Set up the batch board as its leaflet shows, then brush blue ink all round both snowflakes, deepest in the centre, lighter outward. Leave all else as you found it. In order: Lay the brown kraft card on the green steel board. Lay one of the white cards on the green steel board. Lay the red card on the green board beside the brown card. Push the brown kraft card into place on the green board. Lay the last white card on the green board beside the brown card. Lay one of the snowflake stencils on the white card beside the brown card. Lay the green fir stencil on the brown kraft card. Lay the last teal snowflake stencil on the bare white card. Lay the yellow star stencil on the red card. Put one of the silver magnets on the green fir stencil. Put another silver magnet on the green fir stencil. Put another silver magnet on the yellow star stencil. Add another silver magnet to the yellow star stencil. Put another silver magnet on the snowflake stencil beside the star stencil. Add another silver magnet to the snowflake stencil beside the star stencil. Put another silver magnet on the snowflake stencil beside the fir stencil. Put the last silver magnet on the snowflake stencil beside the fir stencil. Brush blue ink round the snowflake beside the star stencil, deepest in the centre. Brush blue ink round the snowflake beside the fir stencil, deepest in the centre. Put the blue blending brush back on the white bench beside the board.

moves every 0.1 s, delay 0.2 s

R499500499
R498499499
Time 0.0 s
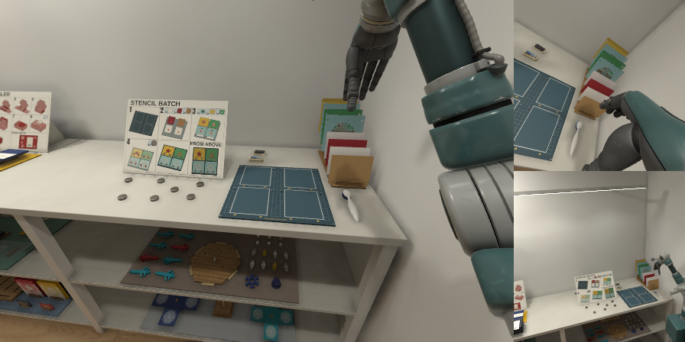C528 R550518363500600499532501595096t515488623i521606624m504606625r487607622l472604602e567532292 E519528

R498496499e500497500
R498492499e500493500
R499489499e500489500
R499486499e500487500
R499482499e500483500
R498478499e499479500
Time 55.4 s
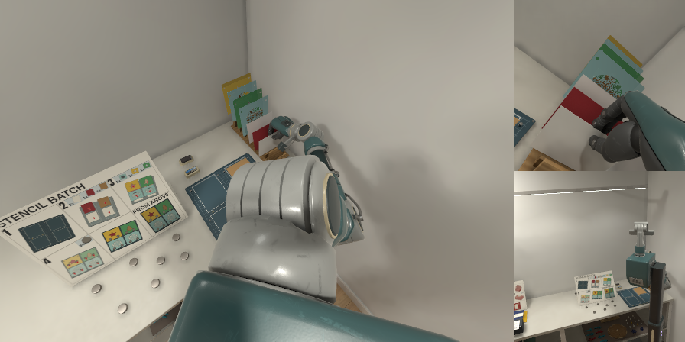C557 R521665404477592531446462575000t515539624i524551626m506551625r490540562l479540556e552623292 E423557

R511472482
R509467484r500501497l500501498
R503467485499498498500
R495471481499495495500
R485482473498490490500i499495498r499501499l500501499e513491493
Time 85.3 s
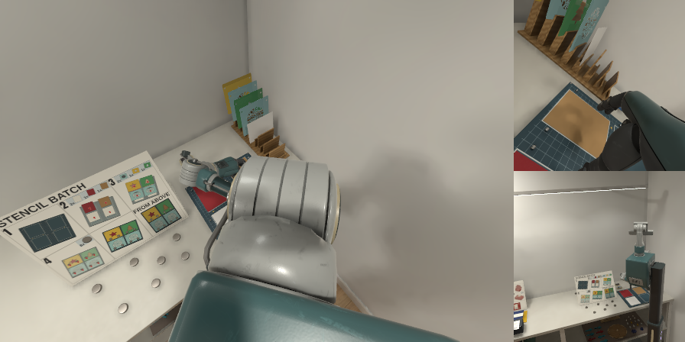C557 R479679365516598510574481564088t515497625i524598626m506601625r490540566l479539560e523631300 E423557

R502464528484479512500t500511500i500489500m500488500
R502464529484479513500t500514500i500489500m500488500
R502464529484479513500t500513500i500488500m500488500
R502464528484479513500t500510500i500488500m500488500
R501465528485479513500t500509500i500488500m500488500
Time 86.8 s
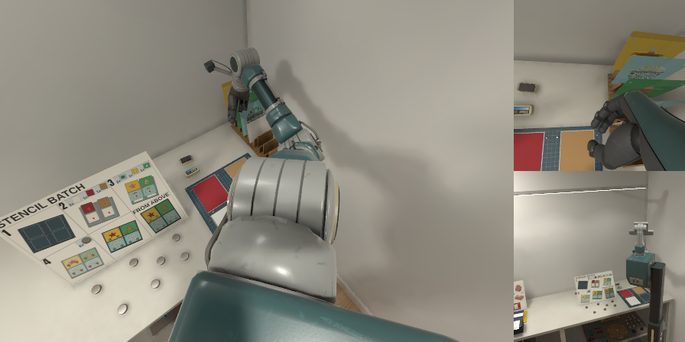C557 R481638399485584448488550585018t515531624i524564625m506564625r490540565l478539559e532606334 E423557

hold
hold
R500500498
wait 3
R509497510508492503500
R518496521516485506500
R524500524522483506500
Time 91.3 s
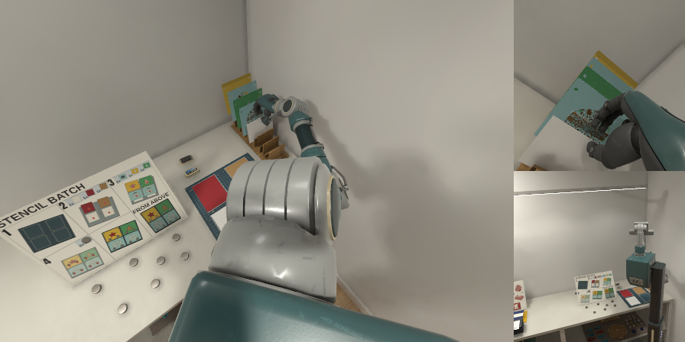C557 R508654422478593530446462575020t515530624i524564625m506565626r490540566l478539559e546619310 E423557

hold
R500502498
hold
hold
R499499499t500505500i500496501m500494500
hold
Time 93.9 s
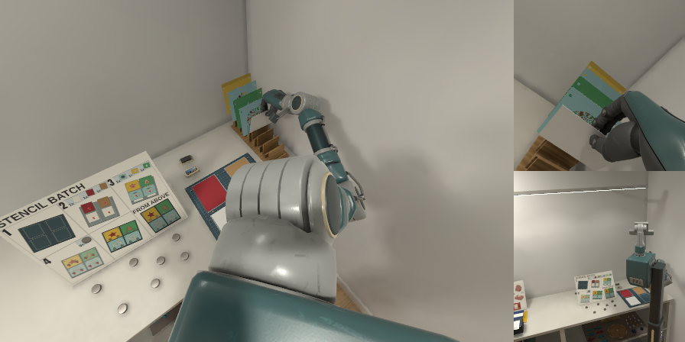C557 R514641413479593531445463575000t515540624i523552625m506551625r490541558l478541552e554617303 E423557

R495496453497481482500
R494505452497479480500r499502499
R493513453496479480500
R492520455496479480500
R491524455496479480500
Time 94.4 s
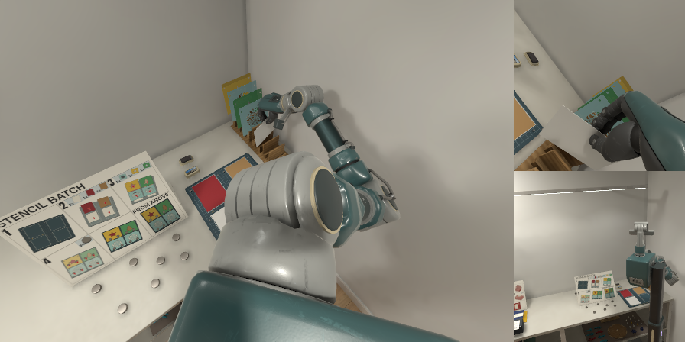C557 R513636393498597523418485556000t515540624i523552625m506551625r490543556l478542551e567610298 E423557

R491525455497479480500e510489498
R491525455497480480500
R492525455497480480500e502497500
R492525456496480480500e497504500
R491525456496480480500e497502504
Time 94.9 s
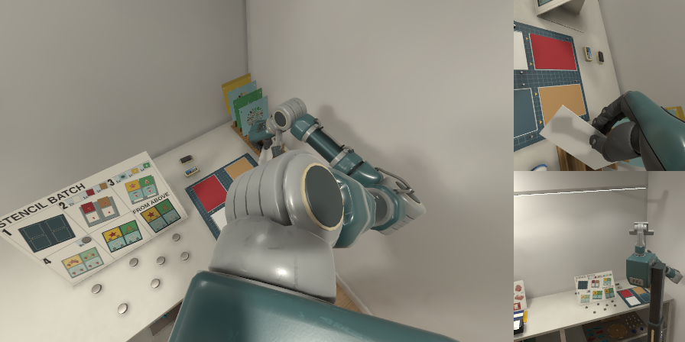C557 R510648371524595521405519524000t515540624i523552625m506551625r490543556l478542551e574603295 E423557

R491525455496480480500e500496510
R492525455497479480500e500494514
R493525456497480481500
R493526459497480481500
R494527468497482482500
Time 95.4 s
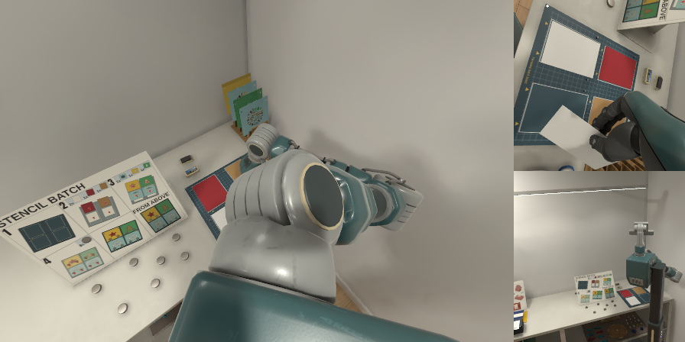C557 R508660349546584529415551488000t515540624i523552625m506551625r490543556l478542551e574602297 E423557

R496529480497483483500
R497527490497486486500
R498523495498489489500
R499515498499493493500
R500507498
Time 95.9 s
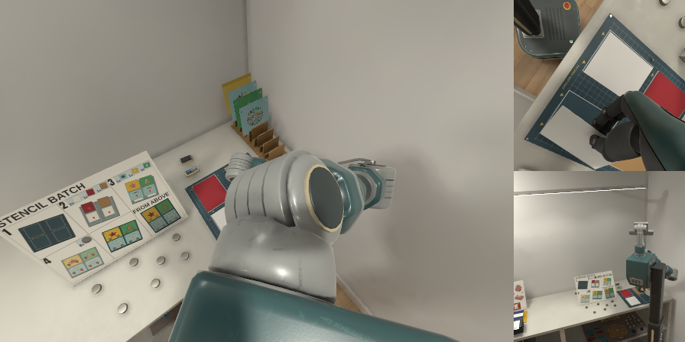C557 R506673338558570541440571463000t515540624i523552625m506551625r490543556l478542551e567604308 E423557

hold
R499500499
hold
R499500500499500500500
R499501502497500499500
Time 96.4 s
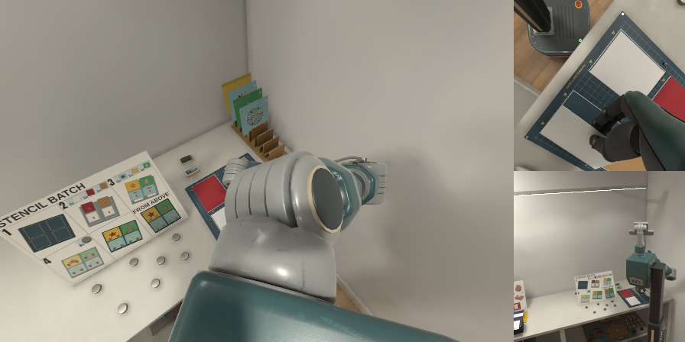C557 R506676337560568543445574460000t515540624i523552625m506551625r490543556l478542551e564605311 E423557

R498503505495499497500
R498507505495499497500
R498512503497500498500
R497515499
R495516496
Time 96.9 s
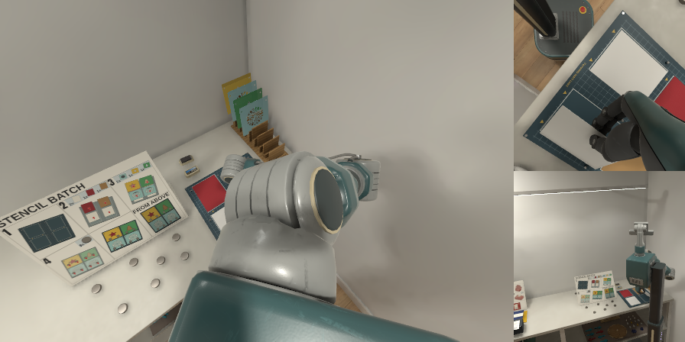C557 R506678339561568540448573455000t515540624i523552625m506551625r490543556l478542551e562605314 E423557

R494517494
R495516494
R496510496
R498504498
hold
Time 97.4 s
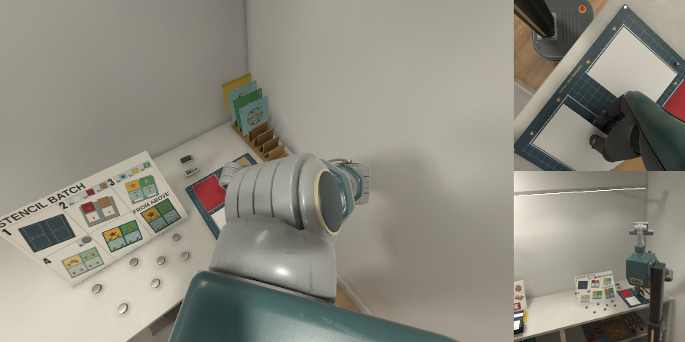C557 R504687337562568539448573455000t515540624i523552625m506551625r490543556l478542551e558609313 E423557

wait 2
Rt500505498i500498499m500498499
Rt500499500i500499500m500499500
Ri500501500m500501500
Rt500499500i500502500m500502500
Rt500498500i500503500m500503500
Rt500497500i500503500m500503500
Rt500494500i500506500m500507500r500498504l500499503
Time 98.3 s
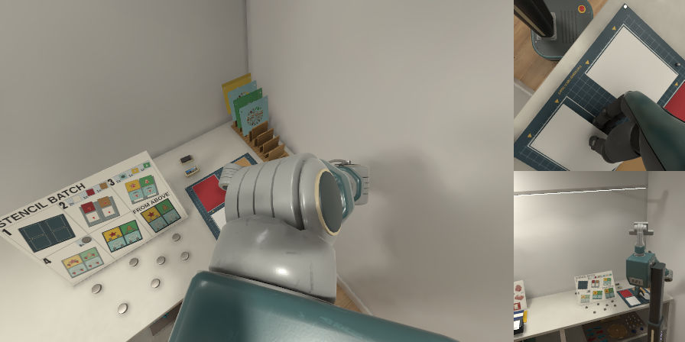C557 R503687337562568539448573455000t515538624i523554626m506553625r490543556l478542551e558610313 E423557

Rt500497500
Rr500498507l501498506
Rr500500504l500499503
R497499497r500500504l500500503
R492497493t500499501l500500502
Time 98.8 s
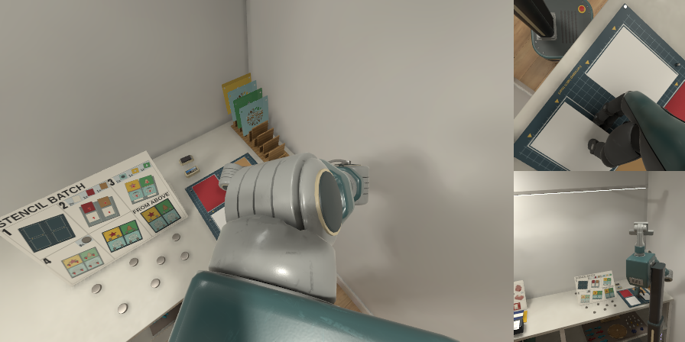C557 R503687337562568539448573455012t515534624i524560626m507560625r490541560l478540554e558610313 E423557

R488494491r500500502e493506498
R488491491r500500502e494505499
R492491493l501500501e496503500
Rr500499501
Rr500499501
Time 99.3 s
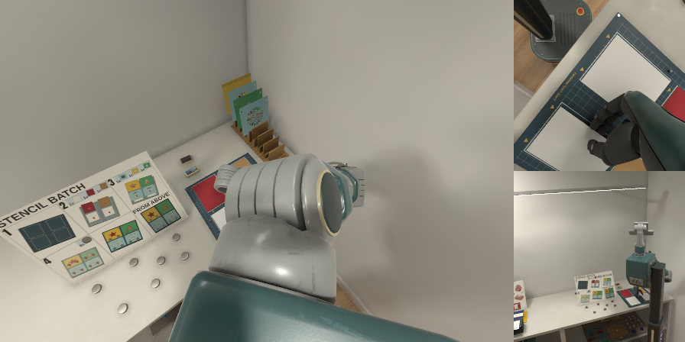C557 R500685335562568539448573455013t515533625i524561626m507561625r490541565l478540558e556611312 E423557

Rl500499501
hold
hold
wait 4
R500487504500502502500t500497500i500504500m500504500
R501474510501505505500
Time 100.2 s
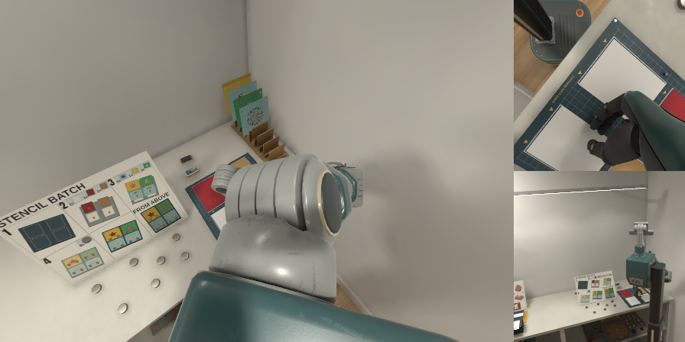C557 R499684334562568539448573455013t515533625i524561626m507561625r490540566l478539560e556612312 E423557

R502469524502511511500i500503500
R504474536503516516500
R504478544504520519500e516496485
R504479545504521520500e511501483
R505479545504521520500e507503484
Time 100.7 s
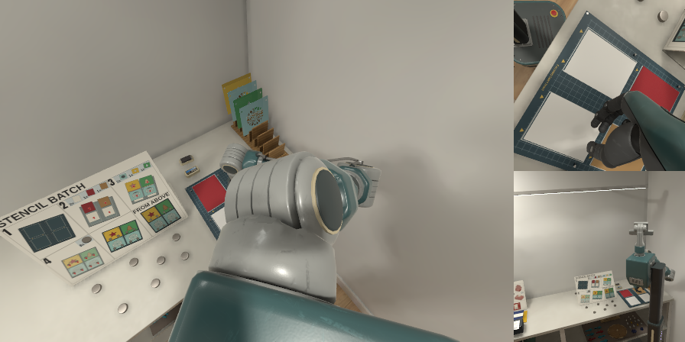C557 R500673345555577531429563468020t515530625i524564626m507565625r490540566l478539560e562607311 E423557

R505478546505521520500
R505479546505521520500
R504479545505521520500
R505479545504521520500
R505479545505521520500
